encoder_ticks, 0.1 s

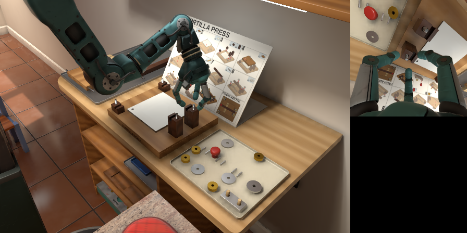R joints -1 16 98 -39 -105 -109, 490 -55 131, 0 4 -100, -11 99 4, 47, tips 0 -32 153, 28 16 153, -28 16 152. Torso joints 839. Base. Camera -37 -720 723, 45 65 -61, 82 -57 -1
2038,2232,3161,1603,857,811,47,0,-32,153,28,16,153,-28,16,152,839,0,0,2048

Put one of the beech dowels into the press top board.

2039,2238,3175,1600,840,795,47,0,-32,153,27,16,153,-28,16,152,839,0,0,2048
